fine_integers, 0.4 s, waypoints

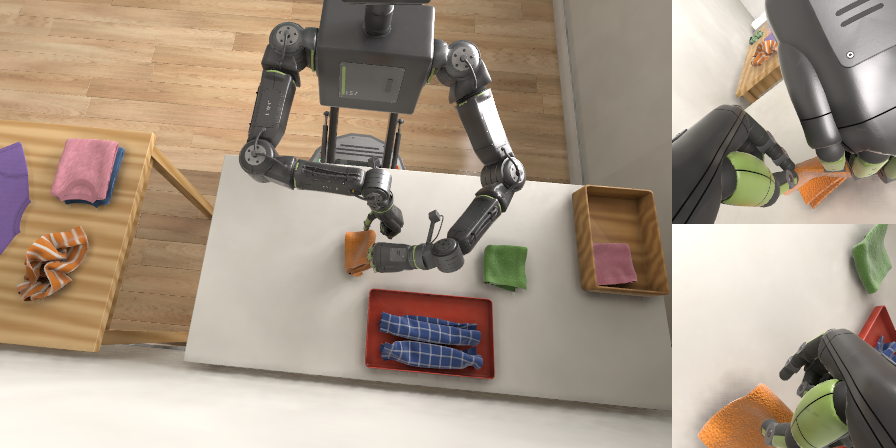R 440 67 100, 30 -35 -89, -5 92 -38, 27, tips 14 18 124, 16 76 125, 7 44 74, -10 40 66, -21 40 59. L 527 67 116, 0 -30 -95, -4 95 -30, 0, tips 15 -43 124, 16 -55 126, 7 -45 63, -10 -43 56, -22 -42 51. Base. Camera 750 -16 1125, -29 -3 -96, -12 99 0
44009,6708,9988,-1569,27913,-5467,2727,1365,1780,12411,1621,7619,12535,655,4396,7418,-976,4019,6584,-2112,3952,5908,52677,6670,11628,622,-30962,4776,0,1477,-4324,12400,1632,-5543,12568,670,-4500,6278,-1008,-4287,5583,-2190,-4178,5104,0,0,0

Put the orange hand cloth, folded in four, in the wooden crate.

44677,6795,8021,-1902,27096,-6536,2722,1386,1790,12413,1521,7519,12535,656,4397,7430,-981,4047,6557,-2086,3941,5914,52691,6668,11629,621,-30962,4778,0,1953,-7397,10756,2262,-2386,10810,666,-4464,6324,-1056,-4240,5634,-2151,-4177,5107,7,-11,-1
